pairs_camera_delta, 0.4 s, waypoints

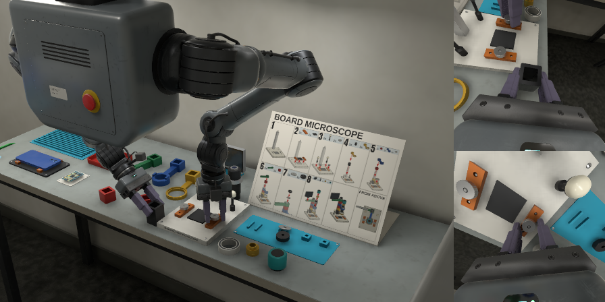R -34 190 1603, 2 90 44, 98 -10 16, 34. L -217 168 1641, 65 75 -15, -59 37 -72, 40. Base. Camera 914, -2 -90 -44

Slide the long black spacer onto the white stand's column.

R: position x=+4 y=-1 z=+3 rotation rx=-1.1 ry=-47.3 rz=-23.2 | L: position x=+0 y=+0 z=+0 rotation rx=+0.1 ry=+0.0 rz=+0.0 grip=-11 | base forward=+0 left=+0 turn_left=+0.0
